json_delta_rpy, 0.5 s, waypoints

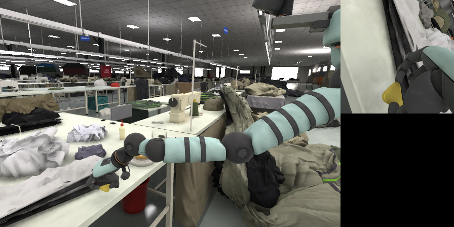R 718 279 37, 22 -26 -94, 86 51 6, 20, tips 16 22 108, 23 69 109, 5 45 64, -12 42 57, -28 39 52. Base. Camera 210 731 453, 46 -87 -20, -88 -47 2

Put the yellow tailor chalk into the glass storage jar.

{"arm": {"position": {"x": 22.4, "y": -168.9, "z": 106.7}, "rotation": {"roll": -3.7, "pitch": -1.7, "yaw": -2.9}, "grip": 0.05, "thumb": {"thumb_x": 0.2, "thumb_y": 2.6, "thumb_z": -0.9}, "index": {"index_x": 0.1, "index_y": -3.3, "index_z": -0.6}, "middle": {"middle_x": 0.0, "middle_y": 0.1, "middle_z": 0.0}, "ring": {"ring_x": 0.2, "ring_y": -0.8, "ring_z": 0.7}, "little": {"little_x": 0.4, "little_y": -0.7, "little_z": 0.6}}}
